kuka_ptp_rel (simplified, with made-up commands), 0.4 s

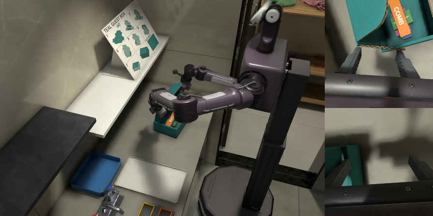R joints 2 1 -3 101 -16 -86 24, 511 -187 91, 29 1 -96, -8 -100 -4, 110. L joints 98 48 -121 99 -32 12 22, 537 120 192, 20 -52 -83, -80 40 -45, 64. Torso joints 829. Base. Camera 52 1225 1276, 29 -69 -66, -93 -37 -2

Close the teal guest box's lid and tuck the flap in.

R: PTP_REL {A1 -0.62, A2 -2.48, A3 3.34, A4 -0.08, A5 -1.45, A6 0.67, A7 -2.22}
R: GRIP(110.0)
L: PTP_REL {A1 -1.01, A2 5.80, A3 -1.25, A4 13.41, A5 3.68, A6 -13.69, A7 -4.51}
